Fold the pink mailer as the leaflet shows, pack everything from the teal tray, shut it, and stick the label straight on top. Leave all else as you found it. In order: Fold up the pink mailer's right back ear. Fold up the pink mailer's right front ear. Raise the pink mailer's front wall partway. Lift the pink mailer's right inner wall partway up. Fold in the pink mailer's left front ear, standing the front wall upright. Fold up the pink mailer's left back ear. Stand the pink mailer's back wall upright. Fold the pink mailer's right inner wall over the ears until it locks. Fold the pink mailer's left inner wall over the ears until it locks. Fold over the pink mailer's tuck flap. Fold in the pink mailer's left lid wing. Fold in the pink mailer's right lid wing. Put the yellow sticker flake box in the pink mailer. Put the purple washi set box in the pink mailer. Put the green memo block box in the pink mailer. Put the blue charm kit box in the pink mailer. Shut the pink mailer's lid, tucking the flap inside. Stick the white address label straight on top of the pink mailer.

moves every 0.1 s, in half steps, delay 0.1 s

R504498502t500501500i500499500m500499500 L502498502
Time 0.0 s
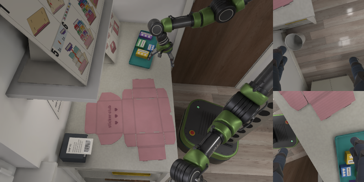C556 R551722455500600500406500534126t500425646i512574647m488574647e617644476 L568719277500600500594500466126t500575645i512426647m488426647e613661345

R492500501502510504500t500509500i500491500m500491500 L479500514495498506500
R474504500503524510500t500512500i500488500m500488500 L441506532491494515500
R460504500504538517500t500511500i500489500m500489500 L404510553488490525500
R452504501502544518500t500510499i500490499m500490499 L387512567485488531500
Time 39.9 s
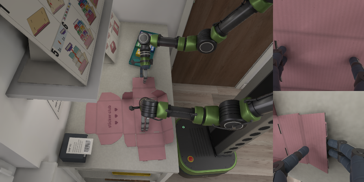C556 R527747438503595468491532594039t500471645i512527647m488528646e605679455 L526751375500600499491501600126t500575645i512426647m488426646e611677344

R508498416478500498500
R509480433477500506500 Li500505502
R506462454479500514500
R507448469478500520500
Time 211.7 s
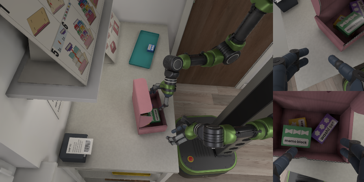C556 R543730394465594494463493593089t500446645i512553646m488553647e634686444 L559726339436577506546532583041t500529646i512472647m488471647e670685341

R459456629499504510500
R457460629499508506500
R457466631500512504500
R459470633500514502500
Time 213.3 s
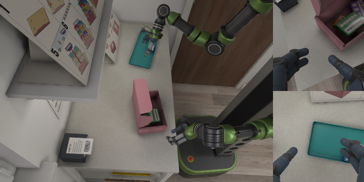C556 R528720481465594500499499600089t500446645i512553646m488553647e622684457 L559726339436577506546532583041t500529646i512472647m488471647e670685341

R540546624497528490500
R547558617497528490500
R552572603499526490500
R554580588501524490500
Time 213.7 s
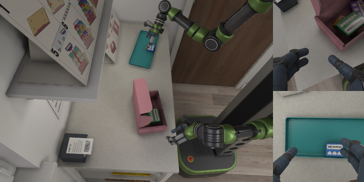C556 R534728501470595503514501599089t500446645i512553646m488553647e620683463 L559726340436577506546532583041t500529646i512472647m488471647e670685341

R543562556
R525534529502510496500
R511510509
hold
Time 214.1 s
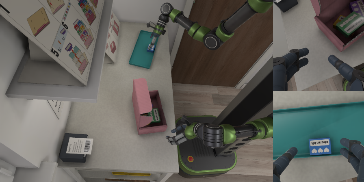C556 R540737511474596506523501597089t500446645i512553646m488553647e621682466 L559726340436577506546532583041t500529646i512472647m488471647e670685341

hold
R502498498
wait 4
R502510496t500505500i500495500m500495500
R504520496
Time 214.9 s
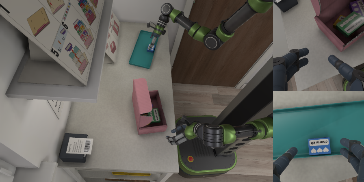C556 R540737511475597506524500597089t500446645i512553646m488553647e622682465 L559726340436577506546532583041t500529646i512472647m488471647e670685341

R504530496t500502500i500498500m500499500
R506534499t500506500i500495500m500496500
R504536498t500501500i500499500m500499500
R504536498
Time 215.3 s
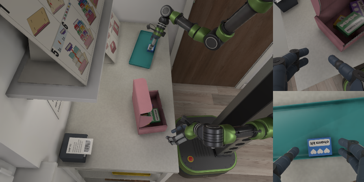C556 R541742510475597506524500597081t500451645i512549646m488549647e622683465 L559726340436577506546532583041t500529646i512472647m488471647e670685341

R502532498
R502528498
R502518500
hold
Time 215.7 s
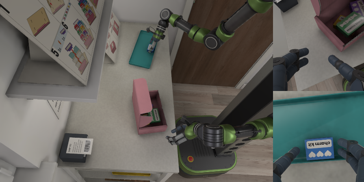C556 R541747510475597506524500597079t500452645i512548646m488548647e622682465 L559726340436577506546532583041t500529646i512472647m488471647e670685341

R500502500
hold
hold
R502498498
Rt500506500i500495500m500495500
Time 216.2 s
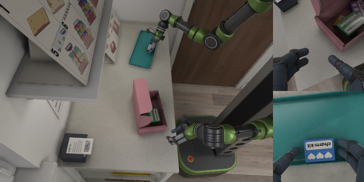C556 R541749510475597506524500597079t500452645i512548646m488548647e621682466 L559726340436577506546532583041t500529646i512472647m488471647e670685341

hold
Ri500495500m500495500
Rt500505500i500495500m500495500
Rt500505500i500495500m500495500
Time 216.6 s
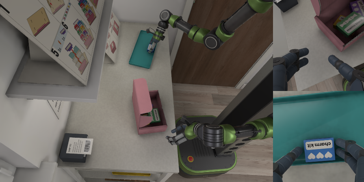C556 R541749510475597506524500597069t500457645i512543646m488543647e622682466 L559726340436577506546532583041t500529646i512472647m488471647e670685341

Rt500505500i500495500m500495500
Rt500505500i500495500m500495500
Rt500505500i500495500m500495500
Rt500500501i500495500m500495500
Rt500503500i500498500m500498500
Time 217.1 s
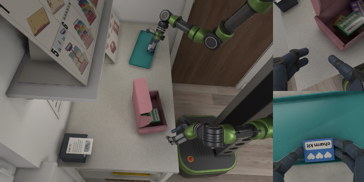C556 R541749510475597506524500597058t500462645i512538646m488538647e622682466 L559726340436577506546532583041t500529646i512472647m488471647e670685341

Rt500507499i500496500m500496500
Rt500512498i500494499m500494499
hold
Rt500511498i500492499m500492499
Ri500491499m500491499
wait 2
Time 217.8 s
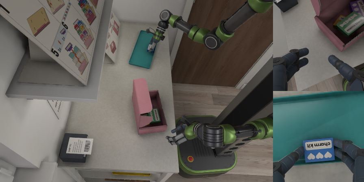C556 R541749510475597506524500597056t500464645i512537647m488537647e622682466 L559726340436577506546532583041t500529646i512472647m488471647e670685341

R502488498
R502476498
R502456498
R499442494500502498500
R481436470496510496500
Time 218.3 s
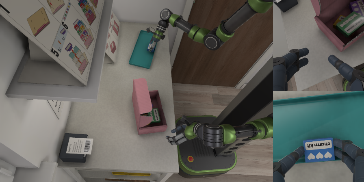C556 R541746510475597506524500597056t500464645i512537647m488537647e622683465 L559726340436577506546532583041t500529646i512472647m488471647e670685341

R462440438493518491500
R463452402495526487500
R478464377499528486500
R501472365503528488500
